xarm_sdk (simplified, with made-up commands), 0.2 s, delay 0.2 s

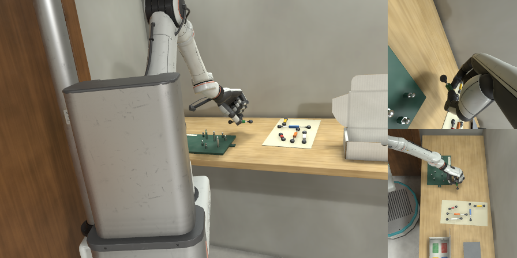R 650 -253 61, -3 -56 -83, 98 -18 9, 0, tips 25 52 154, 26 80 156, 9 64 89, -15 61 79, -31 59 72. Camera -706 -171 496, 94 10 -31, 7 -99 -11
arm.set_servo_cartesian([649.9, -253.4, 61.0, 173.9, 33.7, 76.0])
arm.set_gripper_position(0)
arm.move_thumb(24.5, 52.0, 154.1)
arm.move_index(25.9, 79.7, 156.3)
arm.move_middle(9.2, 63.7, 88.8)
arm.move_ring(-14.7, 60.8, 79.4)
arm.move_little(-31.2, 59.3, 72.1)

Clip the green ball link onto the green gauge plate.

arm.set_servo_cartesian([623.0, -149.4, 58.6, 182.2, 34.6, 74.7])
arm.set_gripper_position(3)
arm.move_thumb(25.8, 64.8, 148.0)
arm.move_index(28.0, 68.2, 150.0)
arm.move_middle(9.2, 63.7, 88.6)
arm.move_ring(-14.7, 60.6, 79.4)
arm.move_little(-30.4, 58.9, 72.5)
